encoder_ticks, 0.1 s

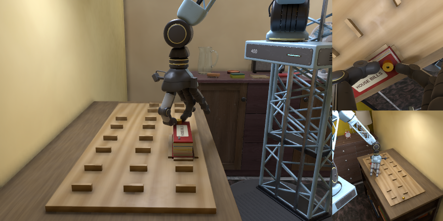R joints -42 49 -38 117 55 34 120, 616 112 72, -1 0 -100, -91 -42 1, 30, tips 0 -28 158, 30 122 159, 0 26 160, -30 125 157. Torso joints 574. Base. Camera 1015 879 367, -40 -87 -28, -91 42 0
1571,2601,1618,3385,2675,2435,3409,30,0,-28,158,30,122,159,0,26,160,-30,125,157,574,0,0,2048

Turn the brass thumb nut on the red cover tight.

1617,2577,1679,3386,2605,2396,3178,30,0,-28,158,30,125,157,0,26,160,-30,124,157,574,0,0,2048
